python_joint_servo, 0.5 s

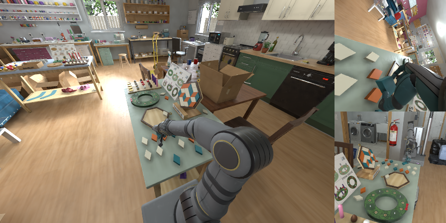R joints 100 14 101 133 -48 11 5, 467 -1 892, 17 -29 -94, 88 48 1, 22, tips 13 15 91, 14 62 91, 5 38 54. Torso joints 466. Base. Camera 27 134 1449, 72 -30 -63, -38 -93 1
arm.servo_j([1.741, 0.242, 1.762, 2.318, -0.831, 0.184, 0.091])
arm.gripper.move(0.022)
arm.move_thumb(0.013, 0.015, 0.091)
arm.move_index(0.014, 0.062, 0.091)
arm.move_middle(0.005, 0.038, 0.054)
torso.move(0.466)
base.move(0.000, 0.000, 0.000)

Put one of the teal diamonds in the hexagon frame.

arm.servo_j([0.835, 0.315, 0.863, 2.059, -1.156, 0.282, 0.539])
arm.gripper.move(0.006)
arm.move_thumb(0.014, 0.018, 0.090)
arm.move_index(0.014, 0.059, 0.091)
arm.move_middle(0.005, 0.037, 0.055)
